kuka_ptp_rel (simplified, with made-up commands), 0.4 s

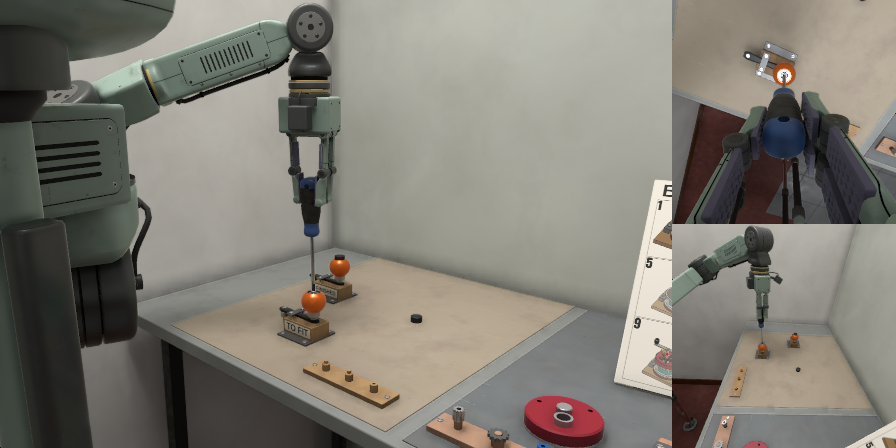R joints -58 110 65 100 65 109 -61, 669 24 249, 1 0 -100, 18 -98 0, 29. Torso joints 586. Camera -93 -492 409, 83 51 -22, 52 -85 0

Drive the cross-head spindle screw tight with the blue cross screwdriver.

PTP_REL {A1 -0.10, A2 -0.21, A3 0.17, A4 -0.39, A5 0.12, A6 0.17, A7 44.60}
GRIP(20.1)
SET_torso({t1 0.9})
